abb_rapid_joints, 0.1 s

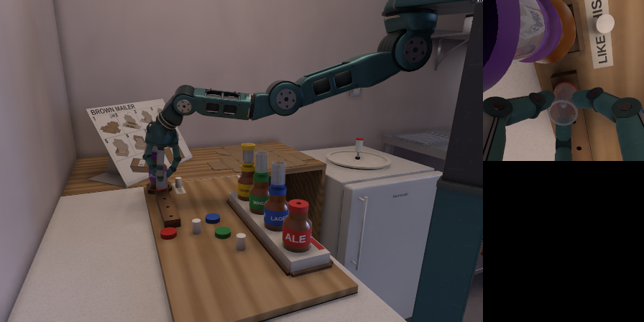R joints -43 63 33 -22 -55 -149, 596 433 1008, 11 3 -99, -94 -32 -12, 25, tips 0 -20 152, 17 10 151, -20 12 152. Torso joints 723. Base. Camera -162 963 1314, 62 -73 -28, -77 -64 0
MoveAbsJ [-43.5,63.2,33.1,-22.1,-54.5,-149.5], vmax, fine, tool0;
g_MoveTo 24.9;
Set_thumb [0.0,-19.7,151.8];
Set_index [16.8,9.7,151.5];
Set_middle [-20.1,11.6,152.1];
Set_torso [723.4];
Set_base [0.0,0.0,0.0];

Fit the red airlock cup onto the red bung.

MoveAbsJ [-43.5,63.1,33.1,-22.2,-54.3,-149.3], vmax, fine, tool0;
g_MoveTo 10.1;
Set_thumb [0.0,-2.1,142.8];
Set_index [-5.2,-2.7,137.5];
Set_middle [3.7,-1.7,138.7];
Set_torso [743.9];
